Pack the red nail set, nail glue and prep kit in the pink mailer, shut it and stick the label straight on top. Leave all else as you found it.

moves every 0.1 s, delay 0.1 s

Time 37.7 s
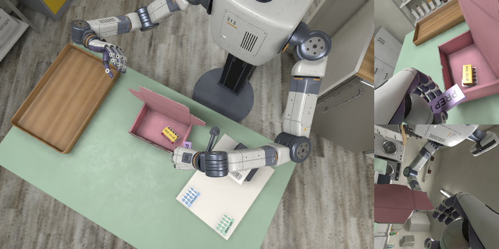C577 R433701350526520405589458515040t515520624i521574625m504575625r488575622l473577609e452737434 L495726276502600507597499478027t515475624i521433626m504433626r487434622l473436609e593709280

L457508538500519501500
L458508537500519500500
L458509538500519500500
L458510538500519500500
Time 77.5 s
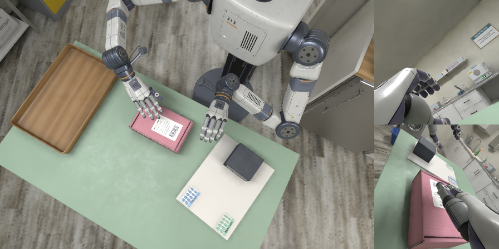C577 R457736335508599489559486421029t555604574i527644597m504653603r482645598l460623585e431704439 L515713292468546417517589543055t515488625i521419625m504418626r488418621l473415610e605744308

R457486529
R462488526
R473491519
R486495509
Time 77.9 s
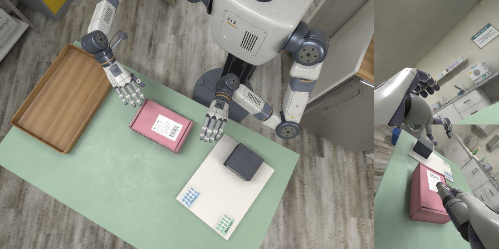C577 R438730348509599489559486421030t555604574i527644597m504654602r482645598l460623585e432695450 L515713292468546417517589543055t515488625i521419625m504418626r488418621l473415610e605744308

hold
hold
R501501500
hold
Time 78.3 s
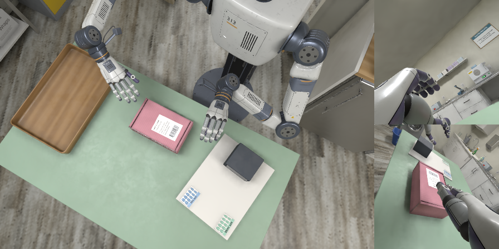C577 R434728350508599489559486421030t555604574i527644597m504654602r482645598l460623585e432693451 L515713292468547417517589543055t515488625i521419625m504418626r488418621l473415610e605744308

hold
hold
hold
hold
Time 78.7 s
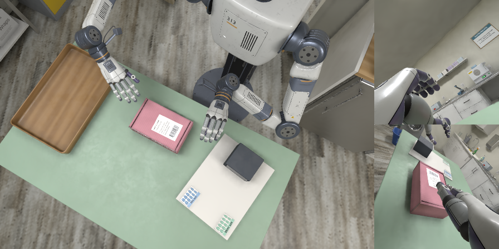C577 R434728350508599489559486421030t555604574i527644597m504654602r482645598l460623585e432693451 L515713292469546417517589543055t515488625i521419625m504418626r488418621l473415610e605744308

hold
hold
hold
hold
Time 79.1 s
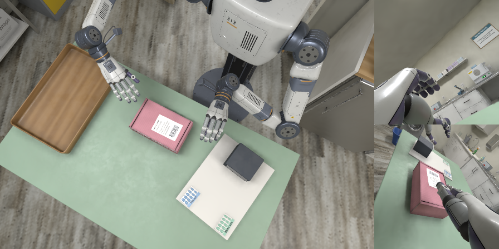C577 R434728350508599489559486421030t555604574i527644597m504654602r482645598l460623585e432693451 L515713292468546417517589543055t515488625i521419625m504418626r488418621l473415610e605744308

hold
hold
hold
hold
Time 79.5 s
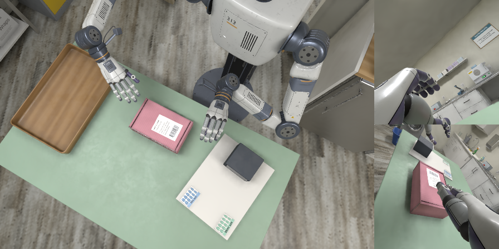C577 R434728350508599489559486421030t555604574i527644597m504654602r482645598l460623585e432693451 L515713292468546417517589543055t515488625i521419625m504418626r488418621l473415610e605744308

done
